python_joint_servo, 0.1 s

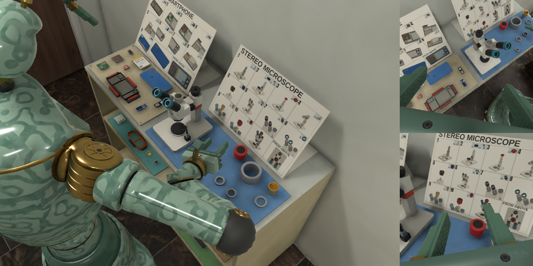R joints 66 74 -114 131 -23 -72 -61, 440 -289 201, 95 11 -28, 19 -94 27, 49. L joints 93 54 -50 118 130 -106 -143, 453 175 496, 40 -46 -79, -85 -50 -14, 110. Torso joints 367. Base. Camera -123 -657 1139, 48 37 -80, 61 -79 0
right.servo_j([1.155, 1.285, -1.985, 2.286, -0.403, -1.250, -1.065])
right.gripper.move(0.049)
left.servo_j([1.623, 0.936, -0.881, 2.054, 2.264, -1.857, -2.493])
left.gripper.move(0.110)
torso.move(0.367)
base.move(0.000, 0.000, 0.000)

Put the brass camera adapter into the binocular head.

right.servo_j([1.173, 1.328, -1.952, 2.258, -0.250, -1.196, -1.069])
